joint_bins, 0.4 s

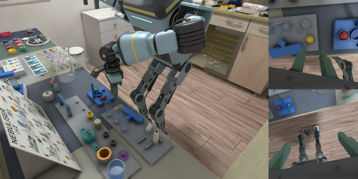R joints 150 33 -77 103 -56 111 -100, 395 -136 434, 0 0 -100, 0 -100 0, 110. L joints 133 38 -116 106 96 -71 48, 497 191 109, 0 1 -100, -28 -96 -1, 31. Torso joints 373. Base. Camera 835 755 613, -51 -62 -60, -78 63 0

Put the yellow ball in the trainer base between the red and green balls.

128 128 128 128 128 128 128 255 119 136 124 129 118 135 113 71 128 128 128 128
